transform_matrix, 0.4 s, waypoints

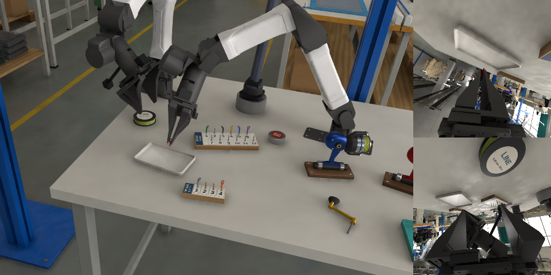R 304 -219 86, 0 70 -71, -100 0 1, 75. L 387 -93 55, 75 1 -66, -21 95 -22, 7. Camera 1162 315 613, -79 -31 -53, -41 91 7
right matrix: -0.004 -1.000 -0.005 0.304 -0.710 -0.001 0.704 -0.219 -0.704 0.006 -0.710 0.086; gripper: 0.075
left matrix: -0.626 -0.212 0.750 0.387 -0.307 0.952 0.012 -0.093 -0.717 -0.222 -0.661 0.055; gripper: 0.007

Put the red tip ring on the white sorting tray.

right matrix: -0.008 -1.000 -0.004 0.303 -0.710 0.002 0.705 -0.221 -0.705 0.008 -0.709 0.086
left matrix: -0.621 -0.211 0.755 0.401 -0.308 0.951 0.012 -0.099 -0.721 -0.225 -0.656 0.032; gripper: 0.005
